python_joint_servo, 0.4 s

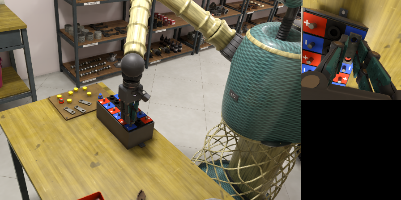R joints 125 26 54 108 -63 -64 139, 683 -29 133, 0 0 -100, 95 30 0, 20. Torso joints 547. Base. Camera 999 797 835, -36 -74 -57, -92 37 11
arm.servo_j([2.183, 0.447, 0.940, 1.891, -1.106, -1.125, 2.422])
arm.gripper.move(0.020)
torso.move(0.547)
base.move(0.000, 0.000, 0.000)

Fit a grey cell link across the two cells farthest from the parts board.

arm.servo_j([2.179, 0.444, 0.935, 1.889, -1.110, -1.118, 2.422])
arm.gripper.move(0.000)
